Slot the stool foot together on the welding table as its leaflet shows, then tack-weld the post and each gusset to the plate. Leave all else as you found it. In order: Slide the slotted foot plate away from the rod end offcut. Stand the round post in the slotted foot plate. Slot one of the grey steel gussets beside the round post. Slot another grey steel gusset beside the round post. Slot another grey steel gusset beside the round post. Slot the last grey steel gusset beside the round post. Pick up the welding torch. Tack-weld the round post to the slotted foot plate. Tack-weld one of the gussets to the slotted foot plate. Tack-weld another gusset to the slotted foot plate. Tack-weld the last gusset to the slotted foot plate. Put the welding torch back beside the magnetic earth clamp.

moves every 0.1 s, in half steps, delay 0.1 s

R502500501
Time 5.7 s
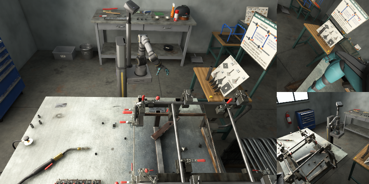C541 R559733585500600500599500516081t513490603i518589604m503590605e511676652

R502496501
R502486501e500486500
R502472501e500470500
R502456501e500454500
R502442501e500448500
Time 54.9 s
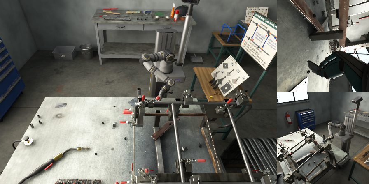C541 R538766526443580515467494406000t513532605i518545603m504544602e516698589

R393522543508566475500e472524556
R395534549507558477500e473522561
R408552555505540483500e477526562
R425562554503522490500
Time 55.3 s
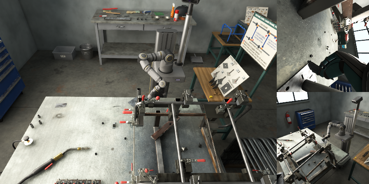C541 R520772535466586537433506426000t513532605i518545603m504544602e510702600

R452558542
R471542527
R488526513
R494514505
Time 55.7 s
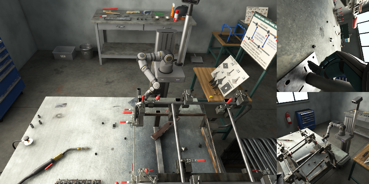C541 R514779541469587539431507428000t513532605i518545603m504544602e509704605

R498508501
hold
R500500500
hold
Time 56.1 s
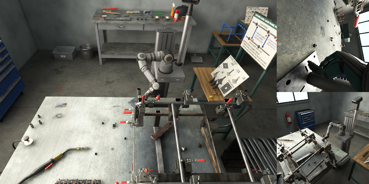C541 R513781541468587539431507428000t513532605i518545603m504544602e509705606

hold
hold
hold
R502500501
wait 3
R496504505506504487500
R491506510509506478500
R491506510509506478500
hold
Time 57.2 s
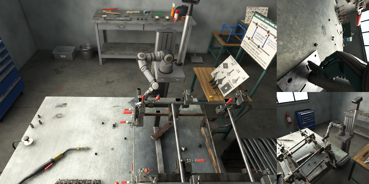C541 R513782542475587542430514430000t513532605i518545603m504544602e508705608

hold
R500500500
hold
hold
R501500498
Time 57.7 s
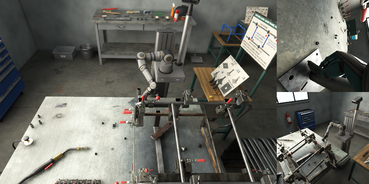C541 R512782543479588543430518431000t513532605i518545603m504544602e508705609

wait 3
R499498498
hold
hold
R499500498
hold
hold
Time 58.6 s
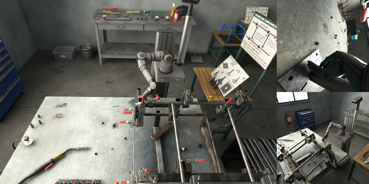C541 R512782543479588543430518431000t513532605i518545603m504544602e508705608

hold
R501502498499500502500
hold
R501504498501500502500
R500506500
